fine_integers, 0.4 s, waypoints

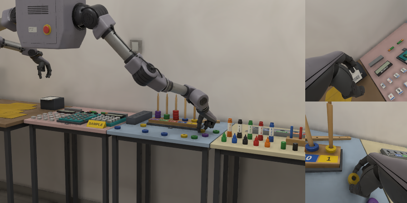R 474 -598 17, 9 28 -96, 90 -44 -5, 16, tips 14 24 124, 22 67 125, 5 44 66, -12 41 57, -27 38 53. L 439 462 243, 0 0 -100, -100 0 0, 48, tips 15 -15 124, 23 -78 125, 5 -78 125, -11 -40 66, -27 -38 59. Base. Camera -1507 -1339 526, 87 46 -17, 47 -88 1
47405,-59769,1686,-24911,-15379,-3296,1644,1412,2400,12388,2229,6735,12517,500,4353,6566,-1154,4064,5748,-2726,3808,5334,43907,46231,24336,22166,-22239,-1,4814,1466,-1481,12407,2330,-7794,12502,500,-7796,12499,-1133,-4029,6590,-2710,-3786,5920,0,0,0

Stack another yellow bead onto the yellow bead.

48884,-58581,8840,-24435,-16055,-3197,160,1740,4058,11994,2131,5153,12026,500,4453,6321,-1159,4255,5579,-2715,3865,5224,43905,46209,24337,22166,-22238,1,4800,1504,-1464,12405,2326,-7798,12499,500,-7777,12506,-1139,-4028,6599,-2717,-3784,5928,-8,-2,-3
